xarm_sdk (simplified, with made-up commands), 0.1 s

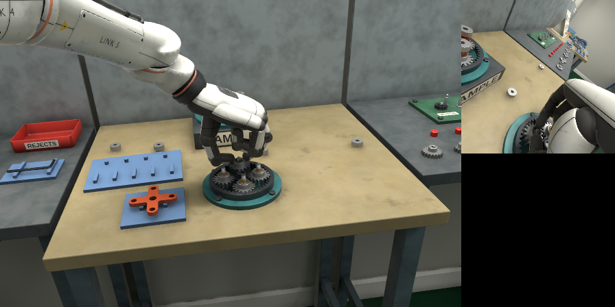R 640 -303 887, 4 -4 -100, 21 -98 5, 6, tips 24 46 155, 25 84 157, 9 64 89, -14 61 79, -31 59 72. Base. Camera -70 -291 1289, 88 1 -47, -2 -100 -6
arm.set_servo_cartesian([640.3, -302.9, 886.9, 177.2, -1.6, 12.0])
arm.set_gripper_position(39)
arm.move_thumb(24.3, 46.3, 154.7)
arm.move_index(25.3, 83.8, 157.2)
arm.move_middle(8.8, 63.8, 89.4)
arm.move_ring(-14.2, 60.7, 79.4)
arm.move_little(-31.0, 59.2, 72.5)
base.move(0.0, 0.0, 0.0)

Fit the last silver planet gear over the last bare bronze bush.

arm.set_servo_cartesian([640.4, -302.8, 880.3, 177.3, -1.4, 12.1])
arm.set_gripper_position(0)
arm.move_thumb(24.7, 55.3, 150.7)
arm.move_index(26.8, 74.7, 152.9)
arm.move_middle(8.8, 63.9, 89.5)
arm.move_ring(-14.8, 60.5, 79.4)
arm.move_little(-30.4, 59.1, 72.6)
